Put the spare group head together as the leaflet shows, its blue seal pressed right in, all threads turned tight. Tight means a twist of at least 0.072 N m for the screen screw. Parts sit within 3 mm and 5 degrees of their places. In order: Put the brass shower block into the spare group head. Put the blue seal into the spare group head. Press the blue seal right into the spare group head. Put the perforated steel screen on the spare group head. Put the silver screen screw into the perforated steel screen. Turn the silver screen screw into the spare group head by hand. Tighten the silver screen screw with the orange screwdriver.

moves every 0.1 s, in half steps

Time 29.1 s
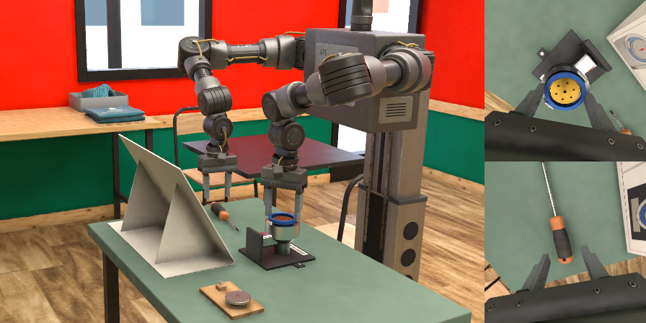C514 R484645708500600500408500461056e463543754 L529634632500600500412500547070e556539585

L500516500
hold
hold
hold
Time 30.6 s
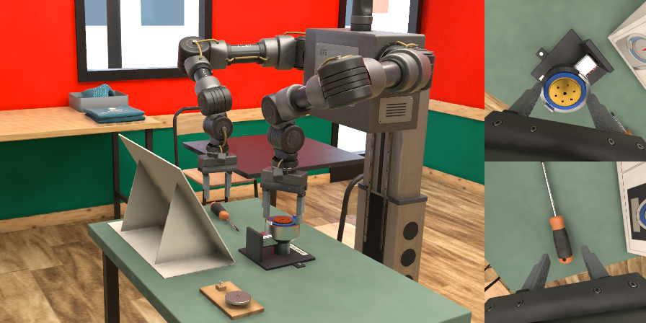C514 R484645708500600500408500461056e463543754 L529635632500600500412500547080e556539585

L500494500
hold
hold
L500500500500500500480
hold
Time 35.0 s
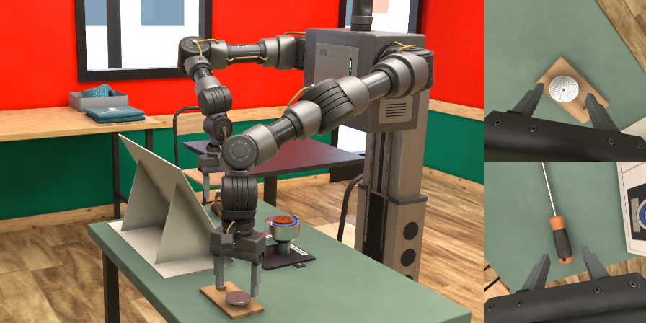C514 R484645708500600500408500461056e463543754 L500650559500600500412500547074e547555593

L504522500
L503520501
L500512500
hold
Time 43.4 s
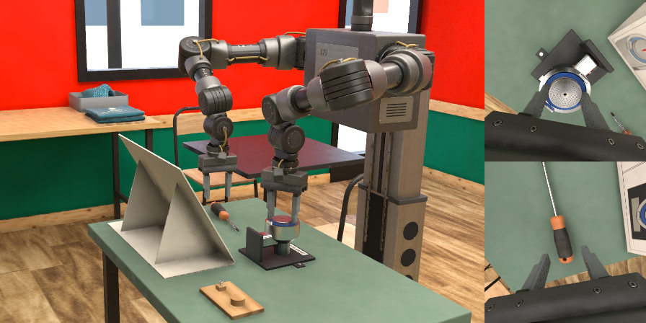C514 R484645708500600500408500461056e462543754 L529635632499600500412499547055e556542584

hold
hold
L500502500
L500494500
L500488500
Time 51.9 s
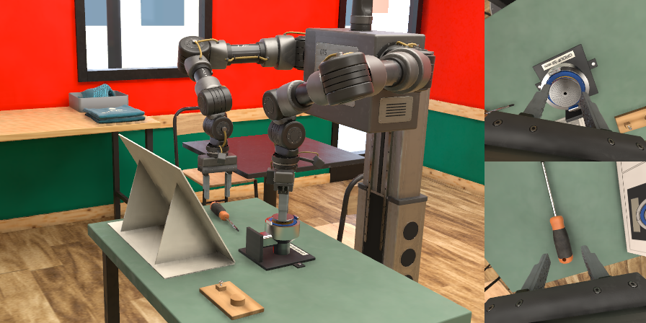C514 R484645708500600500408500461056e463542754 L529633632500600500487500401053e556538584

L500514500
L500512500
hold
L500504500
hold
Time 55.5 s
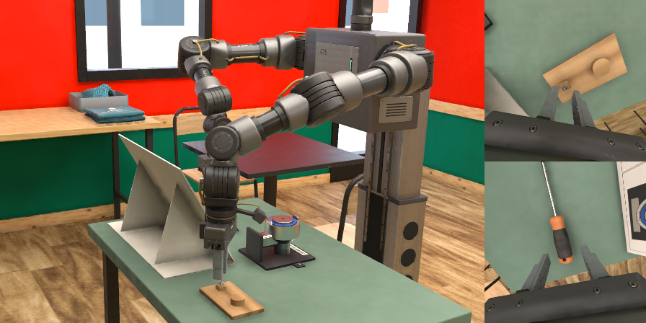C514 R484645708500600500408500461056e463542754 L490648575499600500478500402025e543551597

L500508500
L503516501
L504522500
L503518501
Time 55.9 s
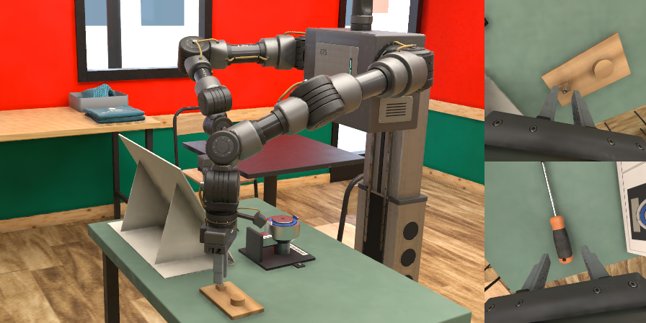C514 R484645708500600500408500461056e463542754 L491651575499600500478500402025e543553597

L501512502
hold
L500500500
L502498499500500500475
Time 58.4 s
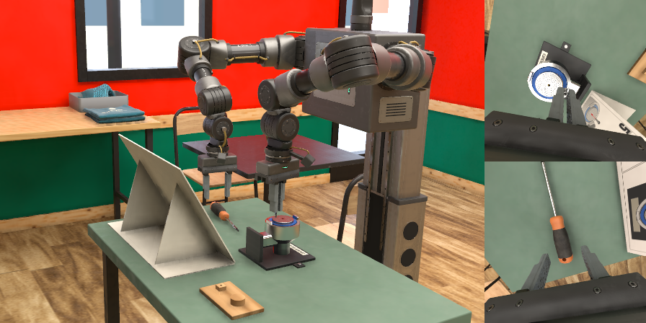C514 R484645708500600500408500461056e463542754 L525627627499600500425499434007e557529584

L525504537499512498500
L511500517
L505500507502502499500
hold
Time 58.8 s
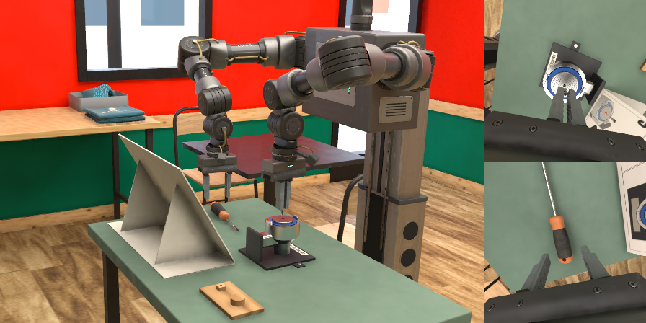C514 R484645708500600500408500461056e463542754 L528627632500600500422500438007e555530586

hold
hold
L502506499
L502512499
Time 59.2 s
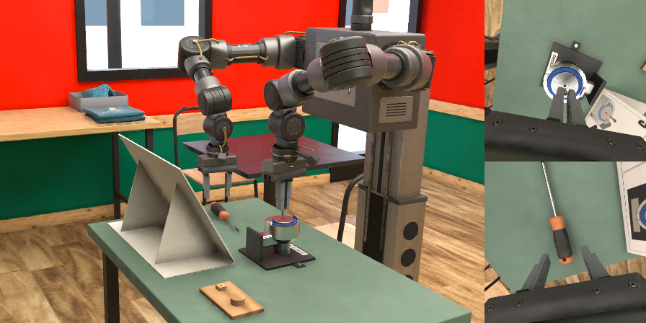C514 R484645708500600500408500461056e463542754 L529627632500600500421500438007e556530585

L502514499
L501514497
L502512499
L502510499
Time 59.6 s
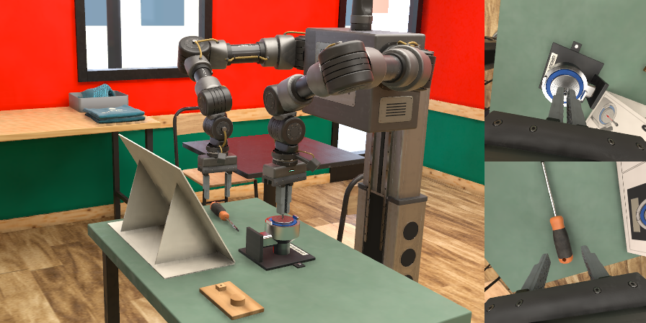C514 R484645708500600500408500461056e463542754 L529630632500600500422500438007e555532585

L501506502
hold
hold
hold
L500504500
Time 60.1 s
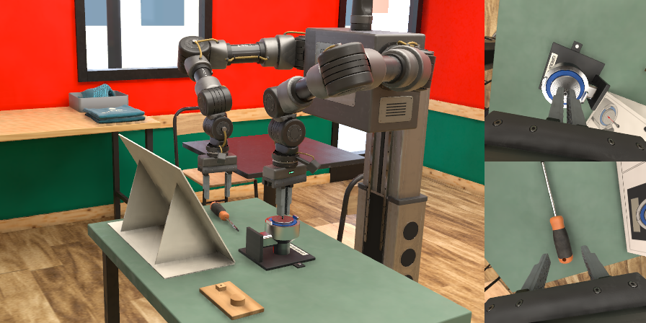C514 R484645708500600500408500461056e463542754 L529631632500600500422500438007e555533585

L500508500
L500512500
L500512500
hold
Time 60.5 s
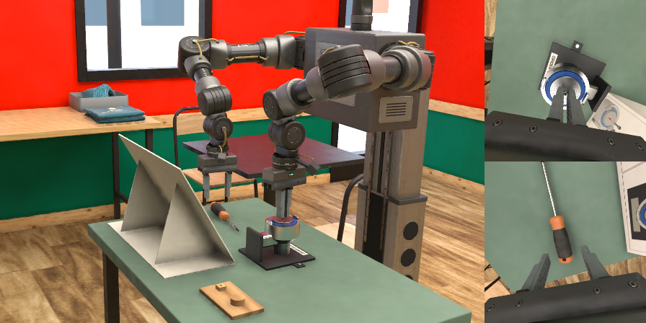C514 R484645708500600500408500461056e463542754 L529633632500600500421500438007e555534585

L500506500500506500500
L500506500500530500500
L500506500500560500500
L500506500500594500500e494494507
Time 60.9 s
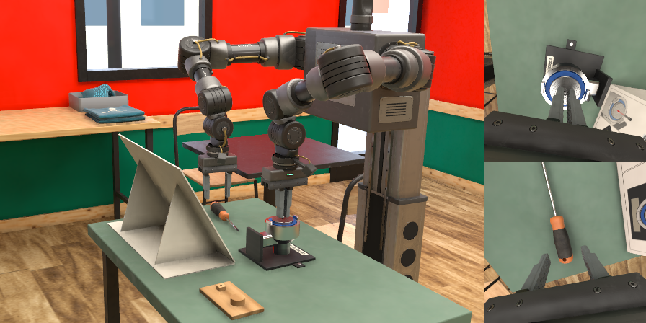C514 R484645708500600500408500461056e463542754 L529633632500600500408500461007e555534585

L499506498500616500500
L499506498500630500500
L499506498500634500500e494494507
L500506500498634501500
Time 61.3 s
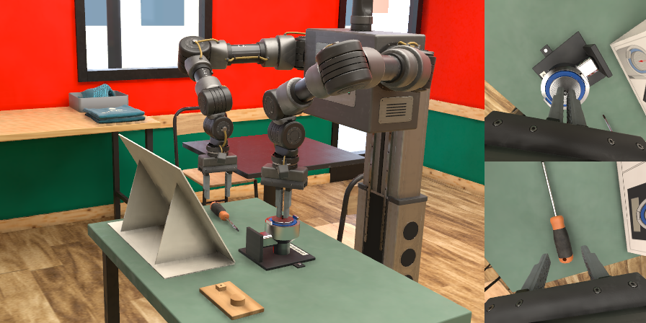C514 R484645708500600500408500461056e463543754 L529633632500600500410500544007e554532586

L500506500498634501500
L500506500500634500500
L500506500500634500500e497496503
L500506500500634500500
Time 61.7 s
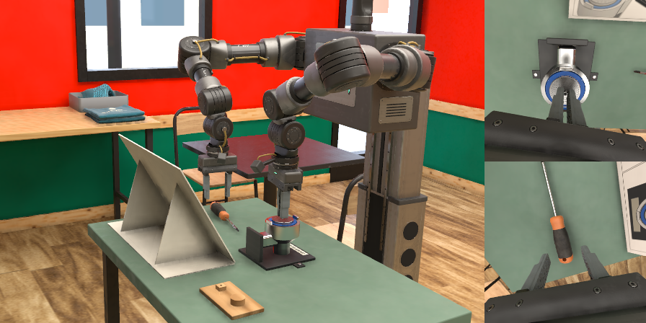C514 R484645708500600500408500461056e463543754 L529633632499600500478500598007e554531587

L500506500500636500500e494492507
L500506500499634498500
L500508500500634500500
L500508500500634500500e495492504
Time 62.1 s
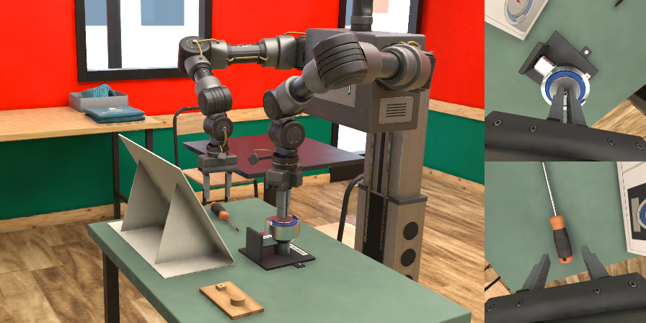C514 R484645708500600500408500461056e463543754 L529633632500600500563501578007e553529588

L500508500502634499500
L500508500499636498500e499510498
L500508500499636498500e502518495
L500508500500632500500
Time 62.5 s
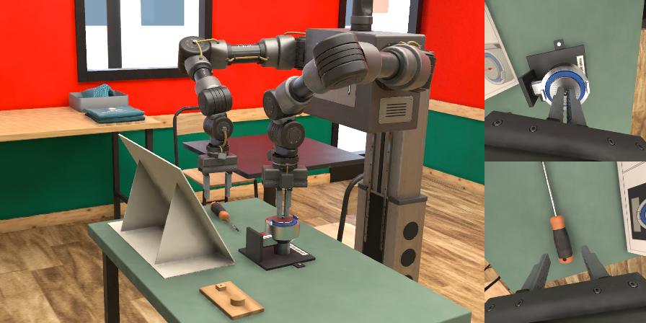C514 R484645708500600500408500461056e463543754 L529633632500600500600500499007e553529588

L500508500502630499500
L500508500500614500500
L500506500500590500500
L500506500500552500500
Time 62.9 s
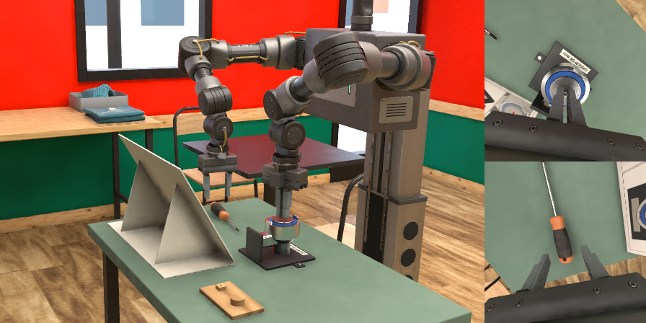C514 R484645708500600500408500461056e463543754 L529633632499600500576500435007e553529588

hold
L500506500500506500500
hold
hold
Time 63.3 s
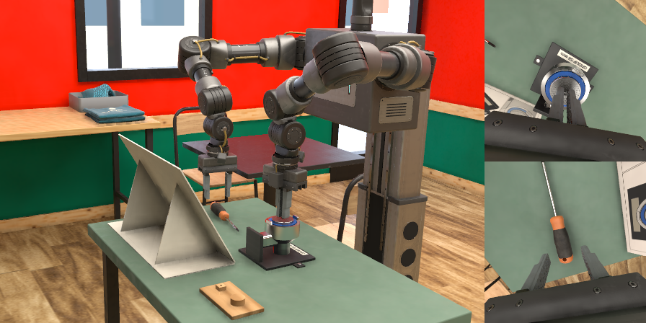C514 R484645708500600500408500461056e463543754 L529633632499600500572500431007e553529588

L500500500
hold
hold
hold
hold
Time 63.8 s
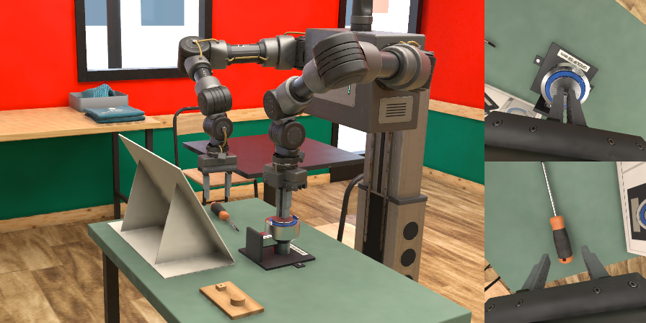C514 R484645708500600500408500461056e463542754 L529633632499600500572500431007e553529588

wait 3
L500500500500500500514
L500500500500500500511
hold
hold
L500500500500492500500
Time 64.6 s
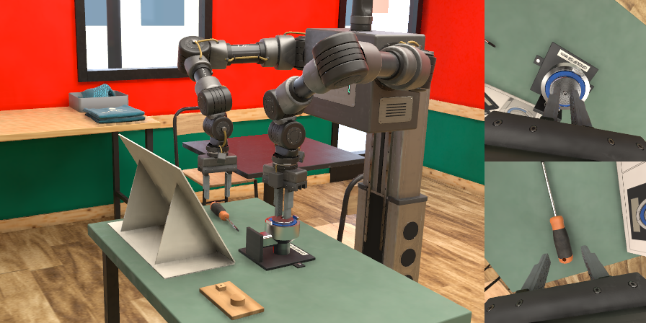C514 R484645708500600500408500461056e463542754 L529633632499600500572500431018e553529588

L500504500500460500500
L500506500500424500500
L500504500500392500500
L500502500502378499500e502508499
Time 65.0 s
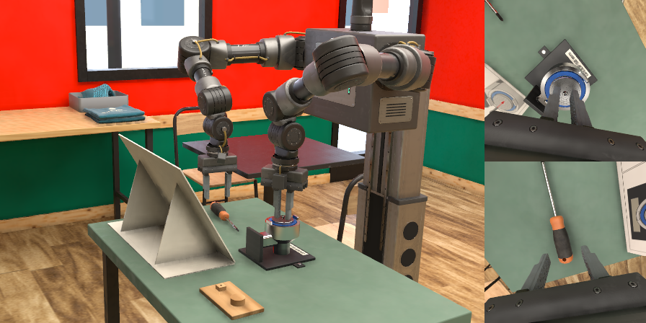C514 R484645708500600500408500461056e463542754 L529633632500600500595500468018e553531587

L500500500500370500500
L500500500500366500500
L501498502500366500500
L500500500500368500500e503508497
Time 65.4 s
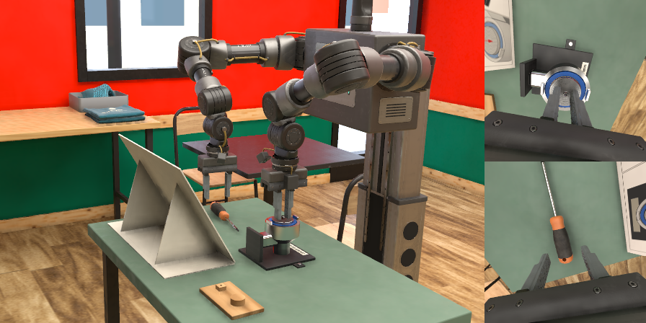C514 R484645708500600500408500461056e463543754 L529633632500600500585500553018e554532586

L500500500500366500500
L500500500500368500500
L500500500500368500500e502506499
L500498500500368500500
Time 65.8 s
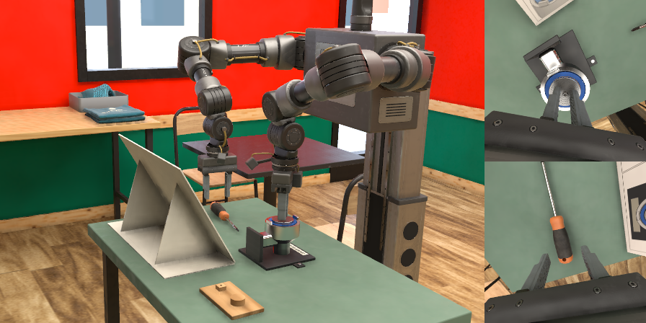C514 R484645708500600500408500461056e463543754 L529633632500600500511500599018e554534586

L500498500498368501500
L500498500500366500500
L500500500500366500500e503508497
L500500500500368500500
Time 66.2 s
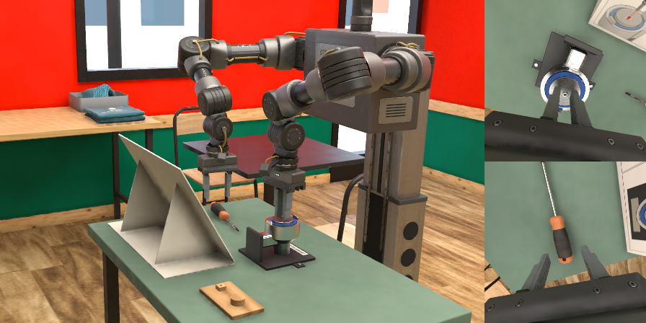C514 R484645708500600500408500461056e463543754 L529633632500600500429500570018e555536585

L500500500500368500500
L500500500500368500500e502508499
L500500500500366500500
L500500500500366500500
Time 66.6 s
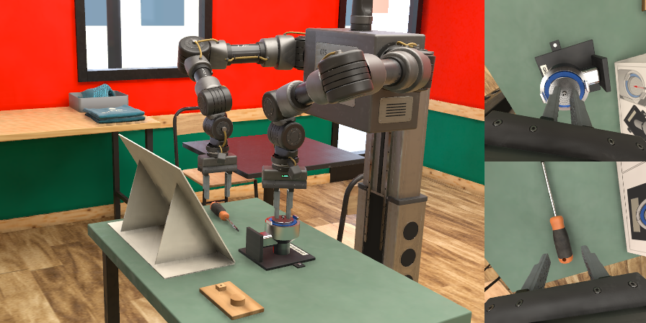C514 R484645708500600500408500461056e463542754 L529633632500600500401500488018e555537585

Re500500500 L501500502500368500500e500506500
L500498500500368500500
L500498500500366500500
Re499500498 L500500500502370499500e502506499
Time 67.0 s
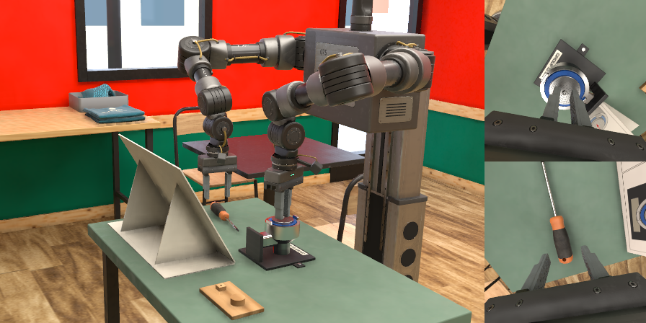C514 R484645708500600500408500461056e463542754 L529633632500600500447500415018e556539584

L500500500500382500500
L500498500500404500482
L501498502500442500500
hold
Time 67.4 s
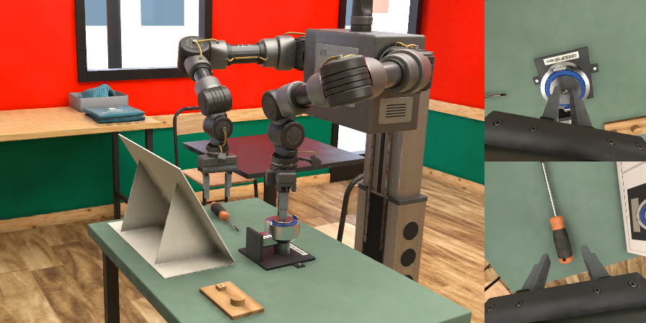C514 R484645708500600500408500461056e463542754 L528633632500600500510500401013e556539584

hold
hold
hold
L500500500500508500500
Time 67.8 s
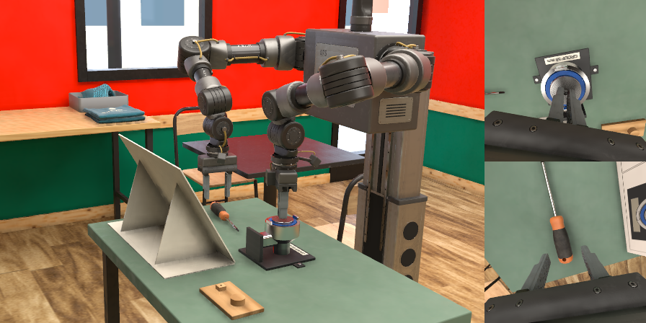C514 R484645708500600500408500461056e463542754 L528633632500600500512500401007e556539584

L500500500500540500500
L500500500500576500500
L500500500500608500500e498492501
L500500500500624500500
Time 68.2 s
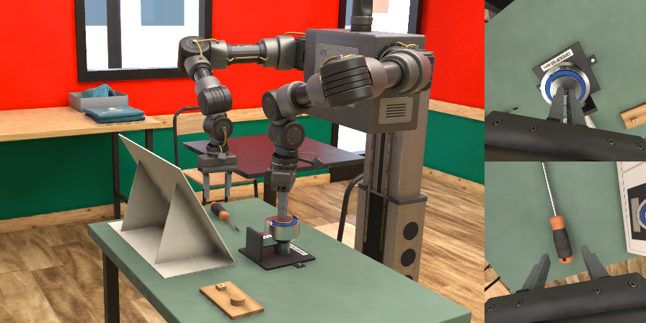C514 R484645708500600500408500461056e463542754 L528633632500600500468500405007e556539584

L499500498500632500500
L499500498500632500500e497490503
L499500498500632500500
L499500498498632501500
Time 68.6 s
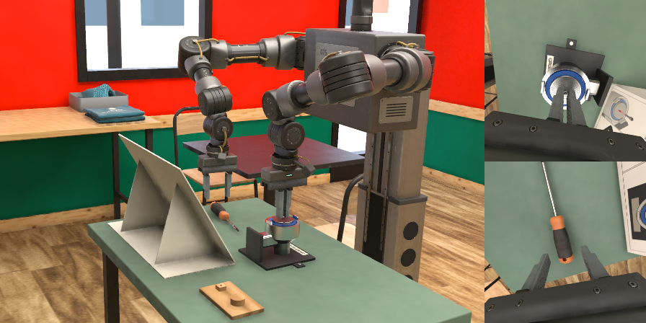C514 R484645708500600500408500461056e463542754 L529633632500600501406500465007e556537585

L499500496498632501500e495490504
L499500496498634501500
L499502496500634500500
L497502497500634500500e495488504
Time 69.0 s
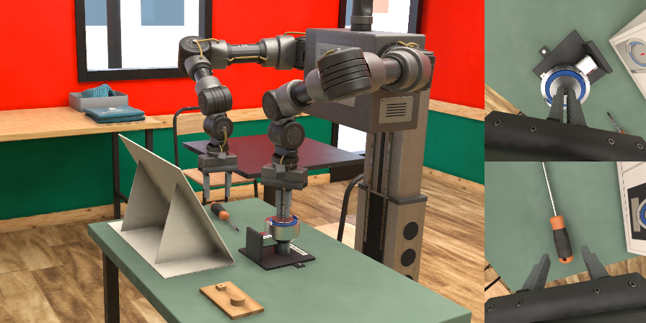C514 R484645708500600500408500461056e463542754 L529633632500600500414500551007e555536585

L497502497501634502500
L497502497499634503500
L497502497501632502500
L495502498501632502500e496492506
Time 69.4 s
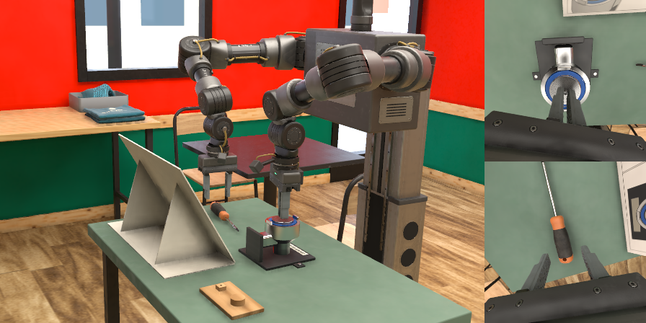C514 R484645708500600500408500461056e463542754 L529633632500600500487500599007e555534586

L496502500501634502500
L496502500499632503500
L496502500501632502500
L496502501500632500500e495492504
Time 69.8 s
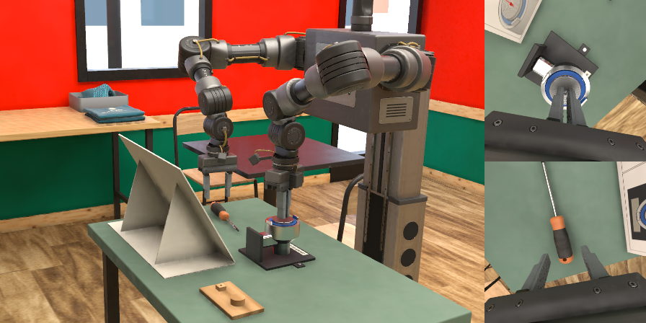C514 R484645708500600500408500461056e463542754 L529633632500600500570500572007e554533586

L496502501500632500500
L496502501500634500500e492488507
L496502501500634500500
L498502501500630500500
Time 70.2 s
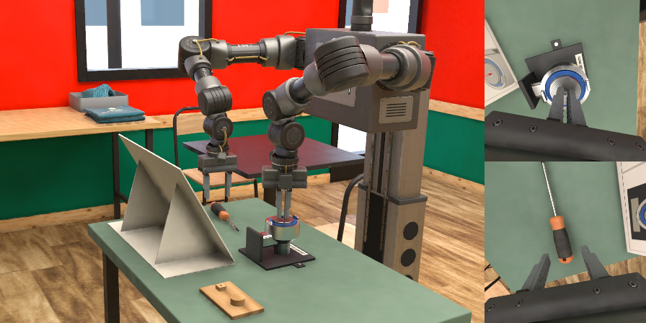C514 R484645708500600500408500461056e463542754 L529633632500600500600500491007e553530587

L499502503502618499500e497492503
L499502503502598499500
L499502503500560500500
hold
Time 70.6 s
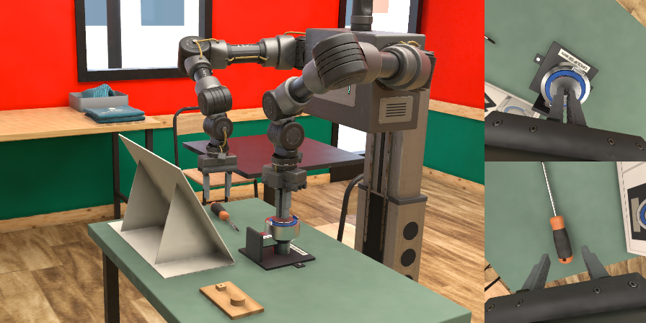C514 R484645708500600500408500461056e463542754 L529633632500600500573500432007e552529588

hold
L500500500500500500500
hold
hold
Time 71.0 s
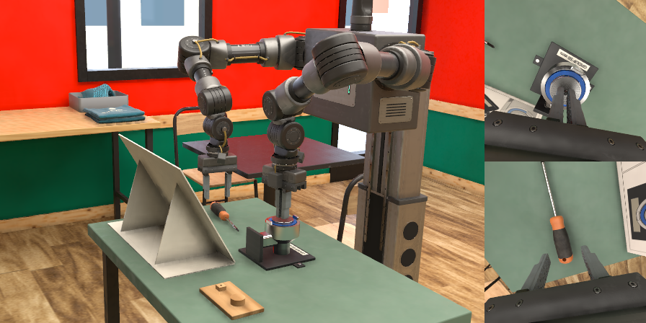C514 R484645708500600500408500461056e463542754 L529633632500600500571500430007e552529588

hold
hold
L500500500500500500514
L500500500500500500511
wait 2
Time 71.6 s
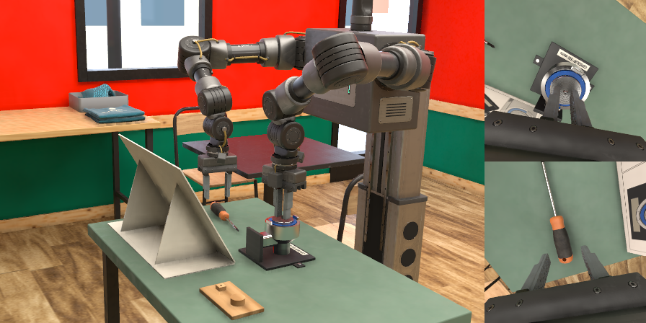C514 R484645708500600500408500461056e463542754 L529633632500600500571500430018e552529588

L500500500500482500500
L501500502500448500500
L501500502500410500500
L501502502500384500500
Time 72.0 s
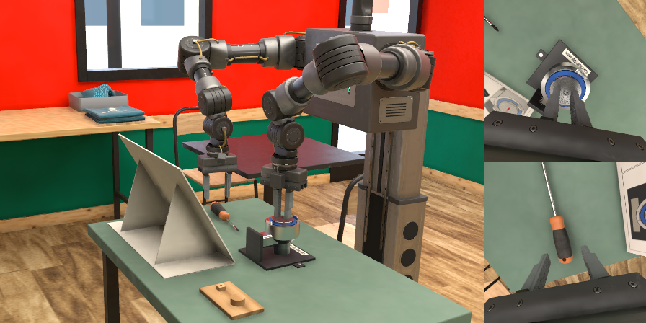C514 R484645708500600500408500461056e463542754 L529633632500600500589500455018e553530587

L500500500501374502500e502506499
L500500500500370500500
L500498500500368500500
L500500500500366500500
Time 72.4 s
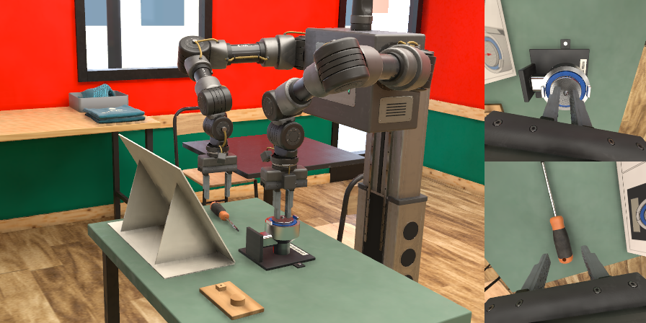C514 R484645708500600500408500461056e463542754 L529633632500600500592500539018e553532587

L500500500500366500500e502508499
L500500500500366500500
L500500500500368500500
L500500500498366501500
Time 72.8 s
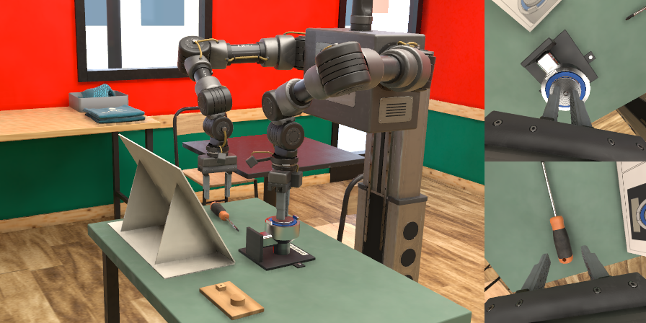C514 R484645708500600500408500461056e463542754 L529633632500600500526500597018e554534586

L500500500498368501500e501506497
L500498500500368500500
L501498502500368500500
L501500502500368500500e500504500
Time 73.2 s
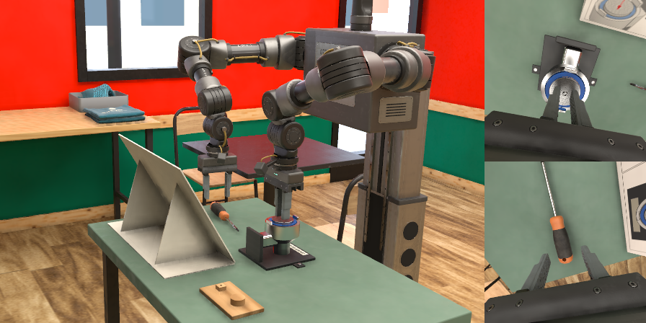C514 R484645708500600500408500461056e463542754 L528633632500600500441500581018e555535585

L500500500500368500500
L500500500500366500500
L500500500500366500500
L500500500500368500500
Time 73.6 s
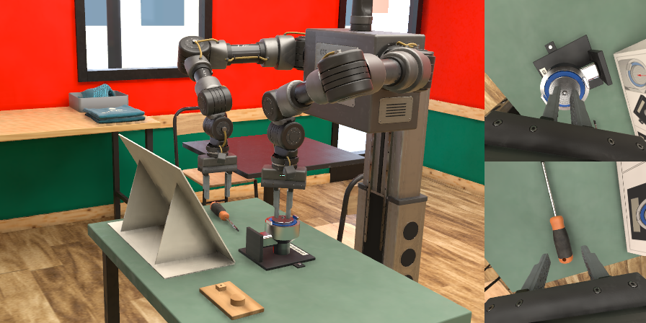C514 R484645708500600500408500461056e463542754 L529633632500600500400500504018e555537585

Re500502500 L500500500500366500500e500504500
L502500499500366500500
L500500500500366500500
L500500500500368500500
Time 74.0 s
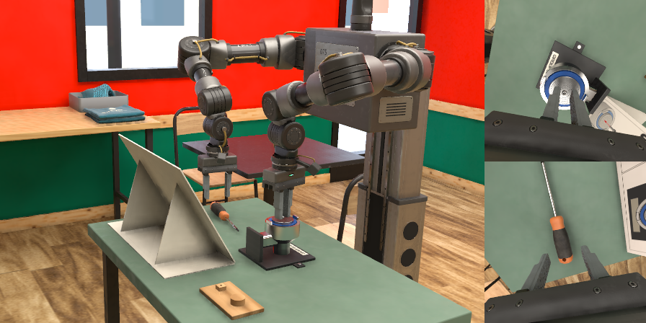C514 R484645708500600500408500461056e463543754 L529633632500600500435500424018e556538584

L500498500500374500500e501506497
L500498500500386500500
L501500502500412500482
L501502502500452500500
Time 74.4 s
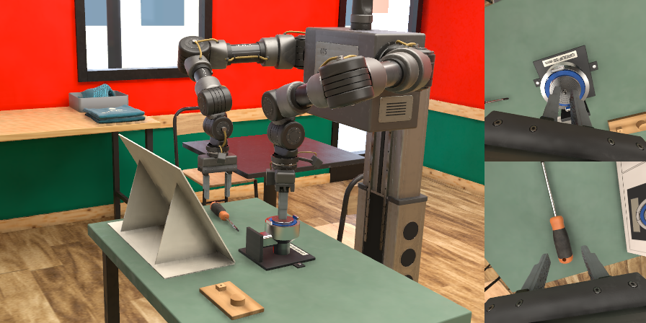C514 R484645708500600500408500461056e463542754 L529633632500600500506500400013e556540584

L500500500500484500500
hold
L500500500500516500500
L500500500500552500500e498492501
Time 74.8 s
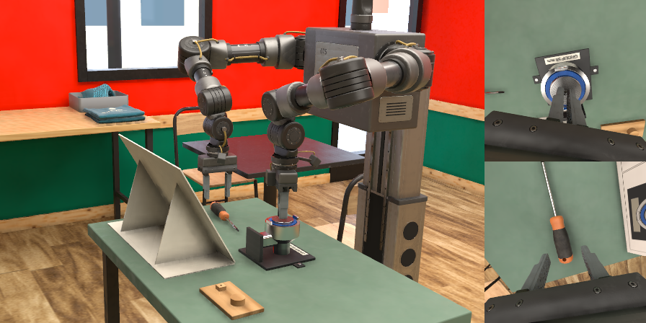C514 R484645708500600500408500461056e463543754 L529633632500600500510500401007e556540584

L500500500500588500500
L500500500500614500500
L500500500500626500500e498492501
L499500498500632500500
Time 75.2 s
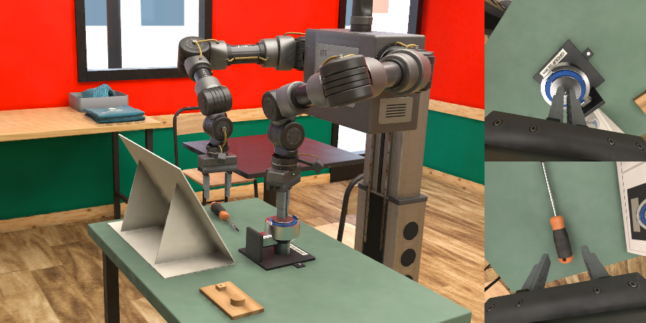C514 R484645708500600500408500461056e462543754 L529633632500600500444500417007e556539584

L499500498500632500500e494486507
L499500498500634500500
L499500498500632500500
L499500498498634501500
